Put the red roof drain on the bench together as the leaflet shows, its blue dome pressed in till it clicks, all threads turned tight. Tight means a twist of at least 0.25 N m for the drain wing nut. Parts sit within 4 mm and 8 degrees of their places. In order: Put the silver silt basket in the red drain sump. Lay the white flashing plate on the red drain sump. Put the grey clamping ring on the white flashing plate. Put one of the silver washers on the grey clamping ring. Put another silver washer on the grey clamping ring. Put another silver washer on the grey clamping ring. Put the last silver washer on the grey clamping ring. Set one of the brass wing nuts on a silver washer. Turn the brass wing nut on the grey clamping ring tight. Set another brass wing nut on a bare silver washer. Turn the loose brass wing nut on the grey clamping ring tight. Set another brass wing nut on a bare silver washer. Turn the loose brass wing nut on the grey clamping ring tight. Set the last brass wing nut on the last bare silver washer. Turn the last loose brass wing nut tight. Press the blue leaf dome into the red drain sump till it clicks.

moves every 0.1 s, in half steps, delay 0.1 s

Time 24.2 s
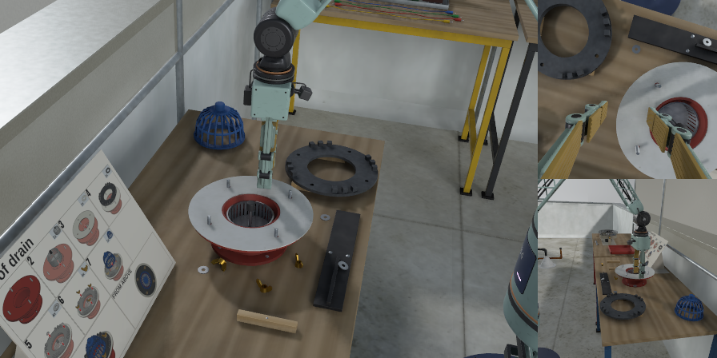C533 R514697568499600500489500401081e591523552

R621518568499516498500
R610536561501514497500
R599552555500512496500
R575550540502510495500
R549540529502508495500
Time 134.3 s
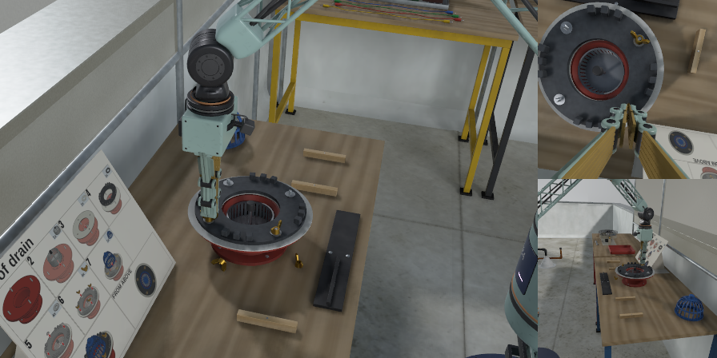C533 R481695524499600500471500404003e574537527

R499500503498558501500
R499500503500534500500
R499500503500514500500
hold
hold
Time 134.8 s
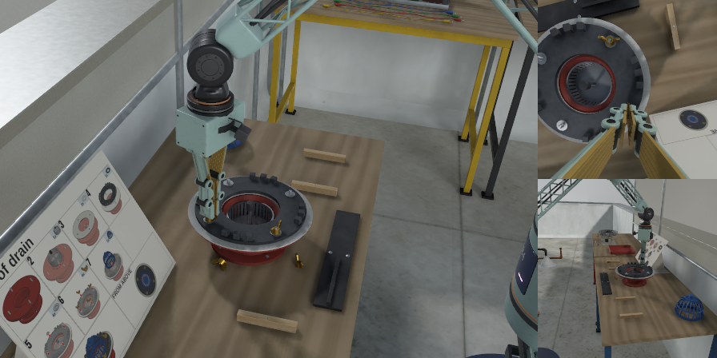C533 R481695524499600500443500418003e574537527

R500500500500500500500
hold
hold
hold
R500500500500500500500
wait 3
R500500500500500500520
hold
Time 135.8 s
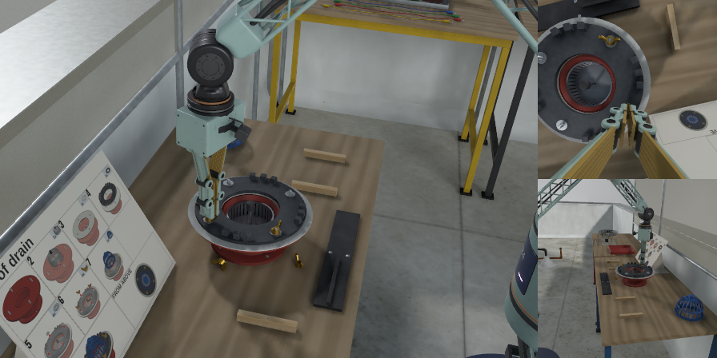C533 R481695524499600500443499418003e574537527

hold
hold
hold
hold
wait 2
R501492502500502500500
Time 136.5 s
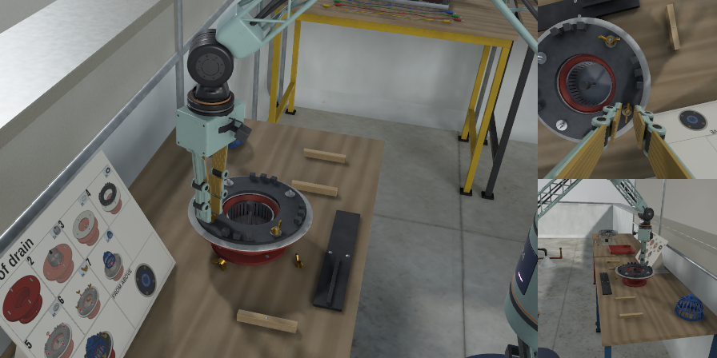C533 R481695524499600500443499418026e574537527

R501482502
R508470499502496499500
R518466491505484496494
R538472482507464491500
R552482474508448486500
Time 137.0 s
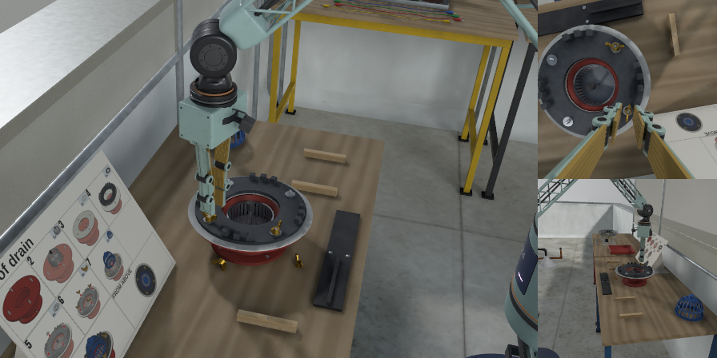C533 R484689523500600502449502414020e577534526

R567490469511436483500
R574494469513430483500
R579498465515426482500
R577498465514426480500
R579496465514426480500
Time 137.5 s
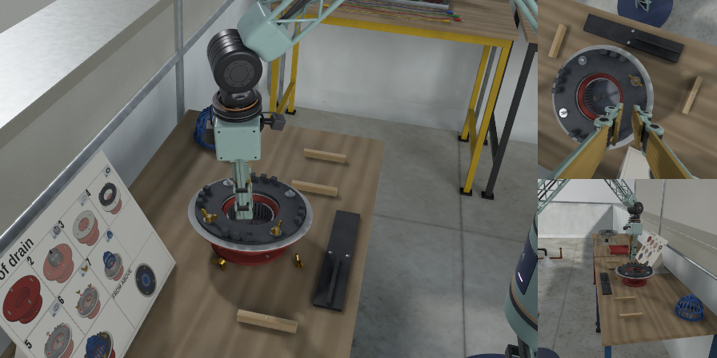C533 R501687515508599515507514401020e583529516

R577500465514426480500
R577504465512426481500
R574508464512426481500
R573520467514426480500
R567532469515428482500
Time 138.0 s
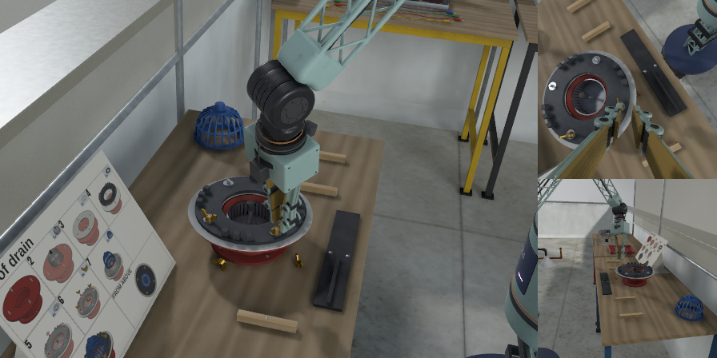C533 R521688507507595532568518429020e592523503

R556546473513428483500
R546558479512428481500
R536570482512428481500
R529574487513428483500
R522572490511432483500
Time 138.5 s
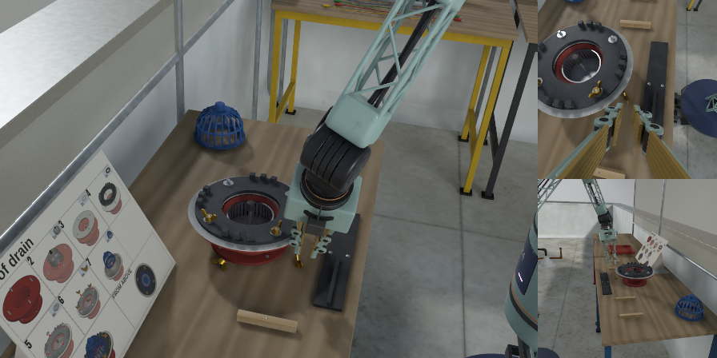C533 R533702501496589545599510488020e594525489

R516566492508440486500
R511550494505456490500
R508530497502472493500
R503514497501486497500
hold
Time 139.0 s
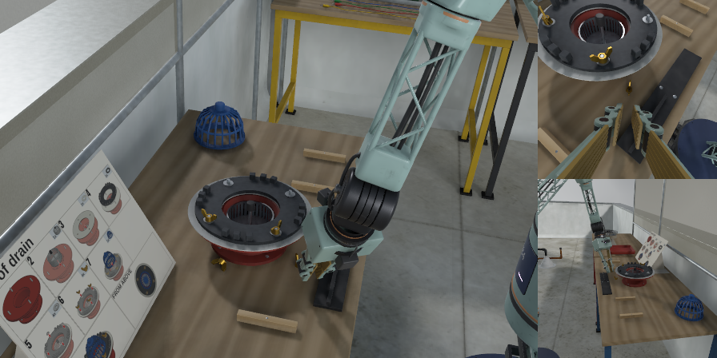C533 R537715499485587547595500530020e590532480

hold
hold
hold
hold
R498502511
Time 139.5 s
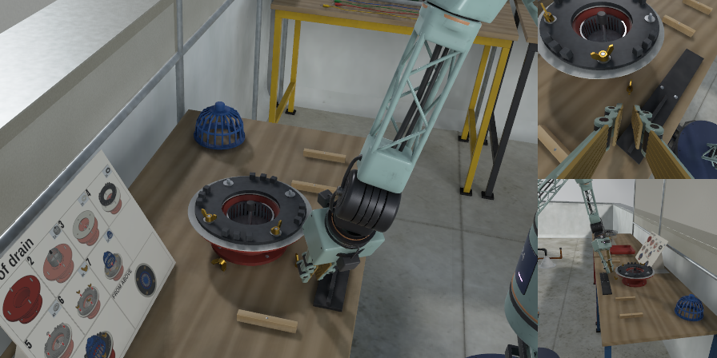C533 R537715499485587547595500530020e590533479

R494506524497502499500
R489512540
R484514549497504499500
R484516550
R486514548
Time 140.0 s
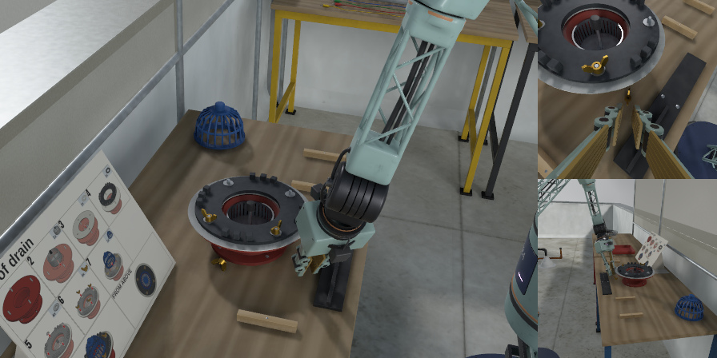C533 R534718507487588546596500528020e587534485

R491512533
R494506519
R498502507
hold
hold
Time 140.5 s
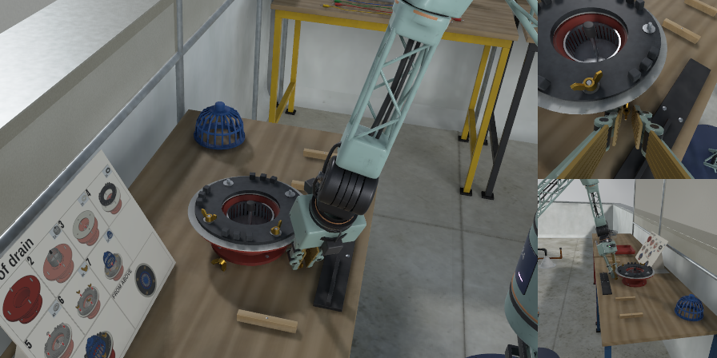C533 R532720514487588545596500528020e583535490

R499500498501500502480
hold
hold
hold
hold
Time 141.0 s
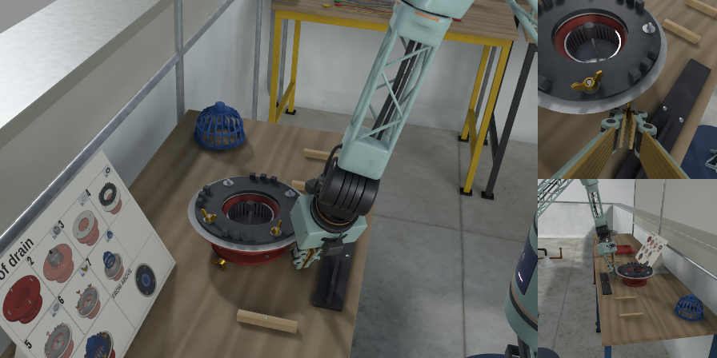C533 R532720514486588546596501528003e583535489

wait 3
R504498492
R508494480
R513484461502498499500
R518474451
R518454457499490498500
